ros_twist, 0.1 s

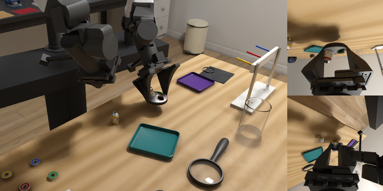R 382 -70 120, -8 60 -80, -50 67 55, 21. L 444 102 47, 68 -4 -74, 4 100 -2, 69. Camera 982 -435 510, -63 57 -52, 64 77 6

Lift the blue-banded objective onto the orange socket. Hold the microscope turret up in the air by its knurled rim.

right_twist: {linear: {x: -0.014, y: 0.043, z: 0.037}, angular: {x: 0.42, y: -0.51, z: 0.67}}
right_gripper: {position: 0.011}
left_twist: {linear: {x: -0.029, y: -0.032, z: 0.025}, angular: {x: -0.14, y: -0.10, z: -1.10}}
left_gripper: {position: 0.059}
